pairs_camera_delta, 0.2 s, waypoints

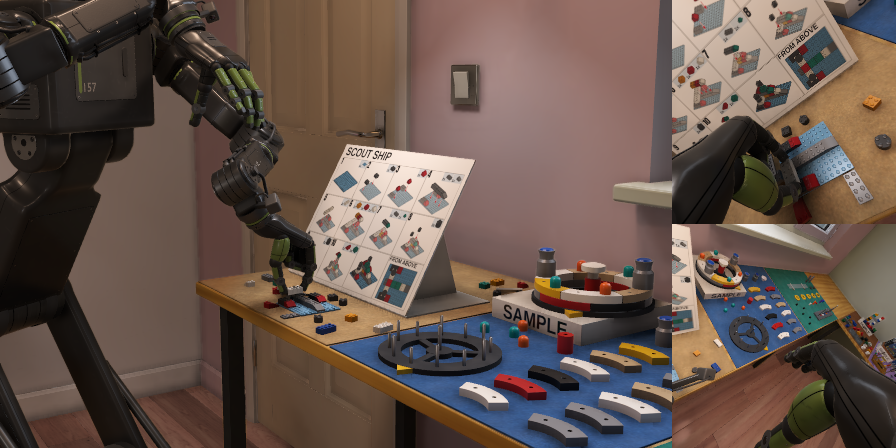R -168 -159 1315, 1 98 18, 88 8 -47, 96, tips 15 -12 123, 21 106 124, 4 106 125, -13 107 122, -28 104 102. L -76 112 1557, 1 98 17, -84 11 -53, 16, tips 15 -25 124, 15 -67 125, 6 -45 63, -10 -43 56, -22 -42 51. Base. Camera 416, -1 -98 -17

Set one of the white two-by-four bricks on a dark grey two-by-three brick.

R: position x=+0 y=+0 z=+0 | L: position x=+0 y=+1 z=+0 rotation rx=+0.0 ry=+0.5 rz=+0.1 grip=-15 thumb thumb_x=+1 thumb_y=-15 thumb_z=-4 index index_x=+3 index_y=+13 index_z=-3 middle middle_x=+0 middle_y=+0 middle_z=+0 ring ring_x=+0 ring_y=+1 ring_z=+0 little little_x=+1 little_y=+0 little_z=+0 | base forward=+0 left=+0 turn_left=+0.0
